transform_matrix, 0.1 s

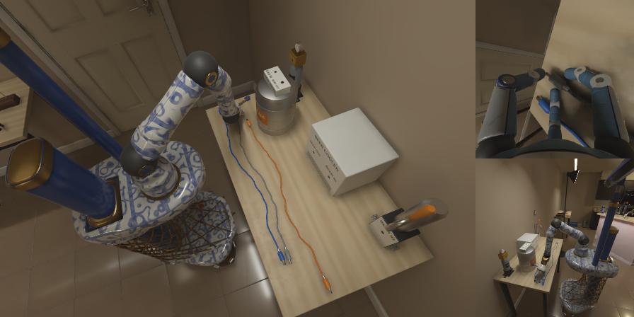R 454 339 843, 20 72 -67, -18 -64 -75, 37, tips 0 -26 147, 23 13 146, -23 13 147. Base. Camera 297 -464 1760, 7 49 -87, 93 -34 -11
matrix: 0.963 -0.184 0.196 0.454 -0.269 -0.640 0.719 0.339 -0.007 -0.745 -0.666 0.843; gripper: 0.037; thumb: 0.000 -0.026 0.147; index: 0.023 0.013 0.146; middle: -0.023 0.013 0.147
base: 0.000 0.000 0.000

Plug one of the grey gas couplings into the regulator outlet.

matrix: 0.963 -0.184 0.197 0.455 -0.269 -0.641 0.719 0.338 -0.007 -0.745 -0.667 0.842; gripper: 0.033; thumb: 0.000 -0.022 0.147; index: 0.021 0.012 0.146; middle: -0.020 0.012 0.147
